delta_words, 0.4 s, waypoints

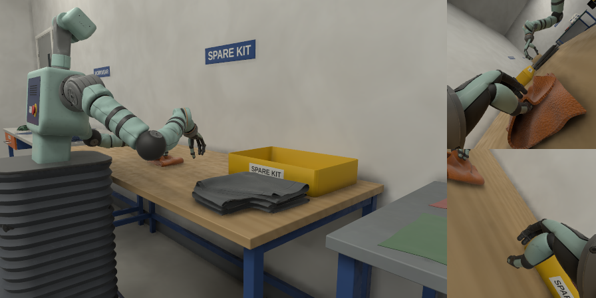R -113 243 1363, 7 99 12, 48 -14 87, 37, tips 13 14 104, 17 64 105, 3 64 105. L -320 311 1695, 47 77 -43, -57 64 51, 19, tips 12 -24 105, 18 -55 106, 3 -56 105. Base. Camera 349, 0 16 99, 100 0 0

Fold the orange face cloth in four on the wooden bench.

R near 1 open 1t500500500i500500500m500501500 L left 6 up 2 near 12 ccw 5 tipright 1 open 1t500500500i500500500m500500500 B500500501
